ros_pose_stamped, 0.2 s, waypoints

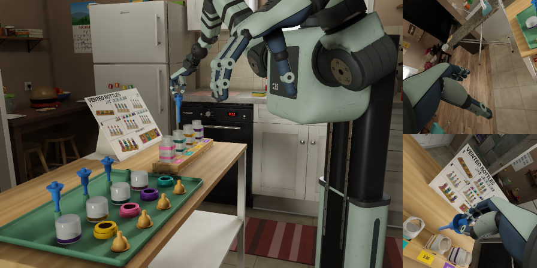R 271 -634 273, 0 1 -100, 75 -66 0, 9, tips 12 25 104, 20 48 105, 5 46 105, -8 37 47. L 386 407 395, 0 0 -100, -100 0 0, 81, tips 13 10 103, 18 -89 104, 3 -90 105, -11 -90 102. Base. Camera 571 820 442, -26 -94 -23, -96 27 -1
right_pose: {position: {x: 0.2709, y: -0.6340, z: 0.2725}, orientation: {x: -0.911, y: -0.412, z: -0.001, w: 0.003}}
right_gripper: {position: 0.0090}
right_thumb: {thumb_x: 0.0118, thumb_y: 0.0253, thumb_z: 0.1044}
right_index: {index_x: 0.0200, index_y: 0.0483, index_z: 0.1051}
right_middle: {middle_x: 0.0048, middle_y: 0.0455, middle_z: 0.1052}
right_ring: {ring_x: -0.0084, ring_y: 0.0365, ring_z: 0.0466}
left_pose: {position: {x: 0.3860, y: 0.4074, z: 0.3951}, orientation: {x: 0.707, y: -0.707, z: 0.000, w: 0.001}}
left_gripper: {position: 0.0806}
left_thumb: {thumb_x: 0.0126, thumb_y: 0.0103, thumb_z: 0.1033}
left_index: {index_x: 0.0177, index_y: -0.0890, index_z: 0.1043}
left_middle: {middle_x: 0.0034, middle_y: -0.0895, middle_z: 0.1053}
left_ring: {ring_x: -0.0105, ring_y: -0.0901, ring_z: 0.1021}
base: {forward: 0.0000, left: 0.0000, turn_left: 0.000}

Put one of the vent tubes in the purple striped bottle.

right_pose: {position: {x: 0.2321, y: -0.6733, z: 0.2695}, orientation: {x: -0.923, y: -0.384, z: 0.004, w: 0.005}}
right_gripper: {position: 0.0000}
right_thumb: {thumb_x: 0.0127, thumb_y: 0.0383, thumb_z: 0.1005}
right_index: {index_x: 0.0186, index_y: 0.0419, index_z: 0.1032}
right_middle: {middle_x: 0.0047, middle_y: 0.0402, middle_z: 0.1032}
right_ring: {ring_x: -0.0084, ring_y: 0.0366, ring_z: 0.0465}
left_pose: {position: {x: 0.3861, y: 0.4075, z: 0.3951}, orientation: {x: 0.707, y: -0.707, z: -0.001, w: 0.001}}
